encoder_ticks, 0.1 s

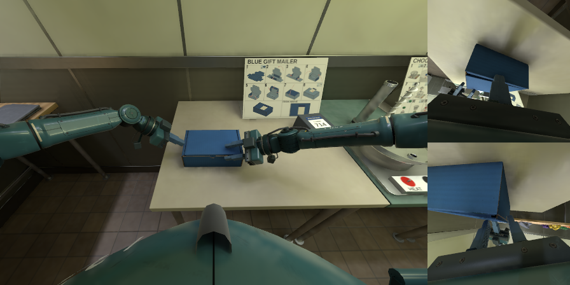R joints 93 42 -127 100 10 16 46, 482 -55 84, 22 84 -50, -95 6 -31, 39. L joints 79 46 -98 85 121 -43 -57, 538 131 78, 16 -67 -73, 97 24 -1, 0. Torso joints 407. Base. Head 0 46. Camera 108 0 516, 70 0 -71, 0 -100 0
3105,2528,600,3181,2161,2225,2569,39,2948,2575,933,3013,3423,1558,1401,0,407,0,0,2048,2048,2568

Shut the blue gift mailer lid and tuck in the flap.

3092,2524,604,3170,2161,2228,2564,39,2944,2568,926,3006,3416,1560,1403,0,406,0,0,2048,2048,2568
